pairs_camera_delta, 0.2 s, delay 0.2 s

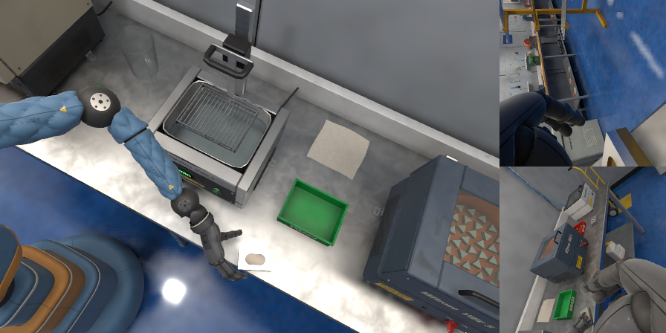R -373 423 246, 22 -79 57, 85 44 28, 96, tips 17 -13 122, 29 106 124, 6 107 125, -18 107 121. L -36 246 867, 74 29 60, 4 -92 39, 96, tips 17 13 122, 29 -106 123, 6 -107 125, -18 -107 121. Camera 969, 8 -38 -92

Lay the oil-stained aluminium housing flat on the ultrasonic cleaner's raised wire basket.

R: position x=+0 y=+0 z=+0 rotation rx=+0.0 ry=+0.1 rz=+0.0 | L: position x=+18 y=+13 z=+14 grip=-9 thumb thumb_x=+0 thumb_y=-9 thumb_z=+2 index index_x=-1 index_y=+9 index_z=+1 middle middle_x=+0 middle_y=+10 middle_z=+0 ring ring_x=+1 ring_y=+10 ring_z=+0
